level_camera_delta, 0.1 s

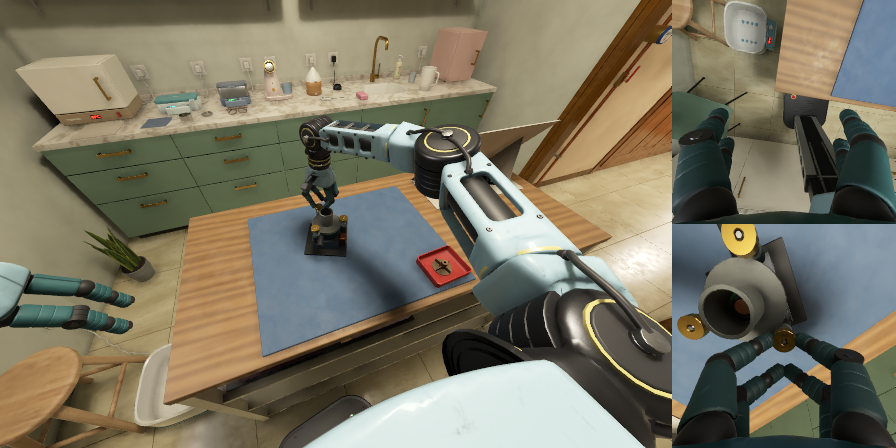R -44 462 529, 0 100 0, -92 0 40, 17, tips 18 -17 130, 19 17 131, -19 6 127, -19 -6 127. L -329 282 81, 0 100 0, 88 0 47, 112, tips 19 66 131, 19 -66 131, -19 -66 131, -19 66 131. Base. Head -28 47. Camera 577, 0 73 69, 100 0 0

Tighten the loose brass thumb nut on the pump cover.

R500500500500499500485t500506498i500489496m500496498r500503498 L500500500 B500500500 E501500
